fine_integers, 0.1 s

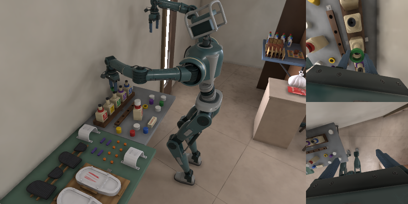R 505 -237 463, 0 0 -100, 0 -100 0, 110. L 566 315 184, 0 0 -100, 93 -37 0, 40. Base. Camera -225 1368 985, 34 -74 -58, -91 -42 1
50523,-23707,46288,-31414,3,-4,11000,56595,31504,18408,-25924,-17678,-41,3974,0,0,0

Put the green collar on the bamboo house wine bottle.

50524,-23733,46283,-31414,2,-5,11000,56596,31504,17909,-25923,-17682,-37,3567,14,-4,-2
